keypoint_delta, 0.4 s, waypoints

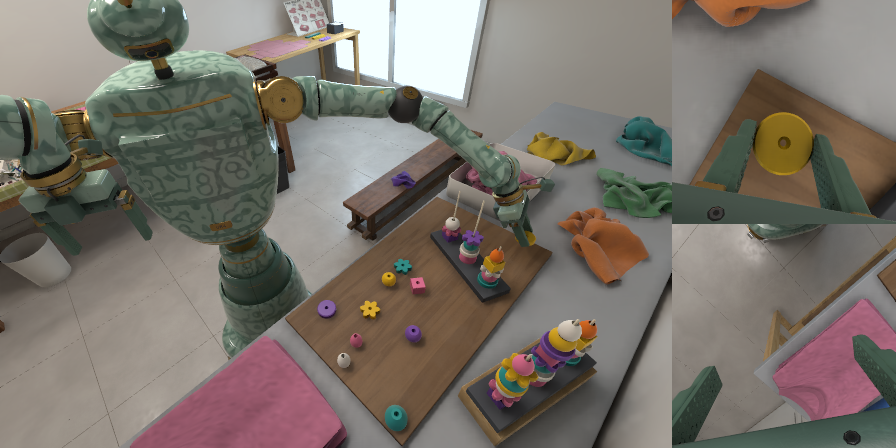R -426 363 386, 0 100 0, 98 0 22, 110. L 456 657 607, 45 85 -28, -52 -1 -85, 46. Base. Camera 733, -6 68 73, 100 9 0

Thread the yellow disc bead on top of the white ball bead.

R500500500 L453415510512502517492502501 B500500500
